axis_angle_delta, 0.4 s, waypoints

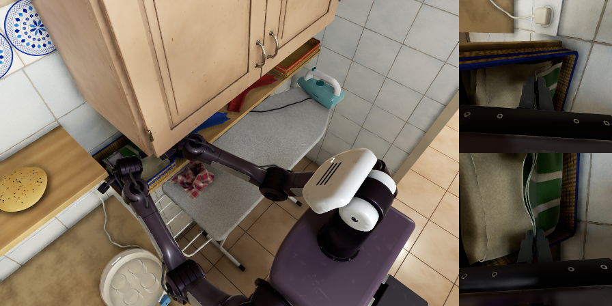R 759 -12 1194, 65 12 -75, 76 0 65, 4. L 766 123 1194, 65 -4 -76, 76 0 65, 4. Base. Camera 55 301 2140, 40 -42 -81, -74 -68 -2

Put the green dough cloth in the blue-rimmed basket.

right position: -2.3 0.0 -1.0; rotation: 0.09 1.00 0.00 3.6; gripper: 0.0
left position: -2.2 0.0 -1.0; rotation: 0.00 1.00 -0.01 3.6; gripper: 0.0
base: 0.0 0.0 0.0
